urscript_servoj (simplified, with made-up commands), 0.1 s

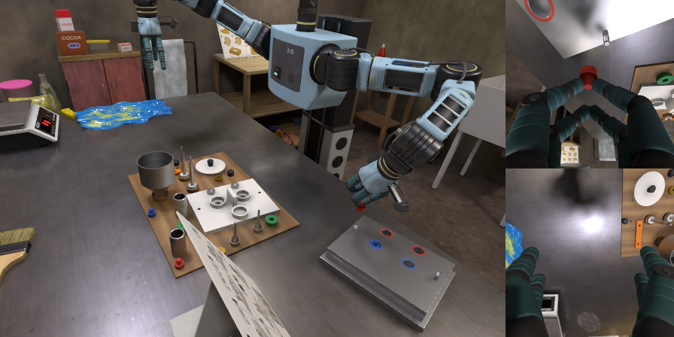R joints 124 30 -108 74 -62 98 131, 525 -169 335, 0 0 -100, 0 100 0, 112, tips 19 -66 131, 19 66 131, -19 66 131, -19 -66 131. L joints 84 129 -95 110 -64 94 -27, 179 488 133, -7 -48 -87, 99 -11 -1, 5, tips 19 9 130, 19 -13 131, -19 -5 130, -19 5 130. Torso joints 679. Base. Camera 695 910 578, -39 -75 -53, -90 44 4
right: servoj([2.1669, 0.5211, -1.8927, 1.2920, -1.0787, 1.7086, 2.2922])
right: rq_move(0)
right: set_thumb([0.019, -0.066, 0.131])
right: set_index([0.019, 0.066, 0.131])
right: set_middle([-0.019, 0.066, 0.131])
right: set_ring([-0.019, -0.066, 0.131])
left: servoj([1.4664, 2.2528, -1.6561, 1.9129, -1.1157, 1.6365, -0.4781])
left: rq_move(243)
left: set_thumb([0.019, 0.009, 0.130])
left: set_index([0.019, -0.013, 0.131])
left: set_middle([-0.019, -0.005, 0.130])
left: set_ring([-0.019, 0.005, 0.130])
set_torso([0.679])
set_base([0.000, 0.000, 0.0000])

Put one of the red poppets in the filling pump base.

right: servoj([2.1659, 0.5218, -1.8936, 1.2936, -1.0798, 1.7069, 2.2928])
left: servoj([1.4609, 2.2675, -1.7119, 1.7649, -1.1779, 1.6773, -0.7167])
left: rq_move(255)
left: set_thumb([0.018, -0.006, 0.123])
left: set_index([0.019, 0.012, 0.118])
left: set_middle([-0.019, 0.015, 0.117])
left: set_ring([-0.019, -0.015, 0.117])
set_base([0.000, 0.000, 0.0001])
